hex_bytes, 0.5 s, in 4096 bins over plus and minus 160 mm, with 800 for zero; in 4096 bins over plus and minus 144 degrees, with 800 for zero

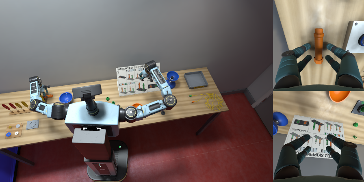R 128 1218 934, -9 97 25, -93 1 -37, 42, tips 19 -29 131, 19 29 131, -19 29 131, -19 -29 131. L -812 1483 904, 0 100 0, 19 0 -98, 39, tips 19 28 131, 19 -27 131, -19 -27 131, -19 27 131. Base. Camera 1541, 4 84 54, 100 -4 0

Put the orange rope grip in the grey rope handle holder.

7FD7FD804800800800A0780080080080080080080080080080080080080380795A8057FF7FAA62800800800800800800800800800800800800800800800
